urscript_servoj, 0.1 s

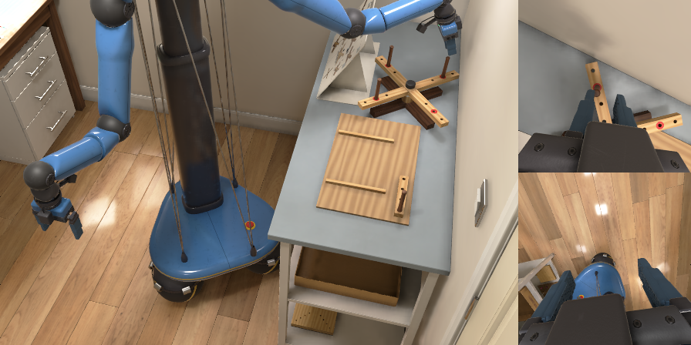R joints 45 12 101 0 -113 -7, 377 -513 925, 0 0 -100, -62 -79 0, 94. L joints 86 47 57 5 -85 -15, 150 894 1017, 11 32 -94, 94 -34 0, 30. Torso joints 738. Base. Camera 1509 -334 2229, -64 23 -73, 36 93 -1
servoj([0.7840, 0.2164, 1.7631, -0.0013, -1.9769, -0.1215]) # right
rq_move(0) # right
servoj([1.4978, 0.8250, 1.0007, 0.0908, -1.4870, -0.2654]) # left
rq_move(174) # left
set_torso([0.738])
set_base([0.000, 0.000, 0.0000])

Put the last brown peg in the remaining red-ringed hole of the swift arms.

servoj([0.7834, 0.2175, 1.7610, -0.0013, -1.9766, -0.1210]) # right
servoj([1.4390, 0.7410, 1.1945, 0.0726, -1.5970, -0.1928]) # left
set_base([0.000, 0.000, 0.0001])
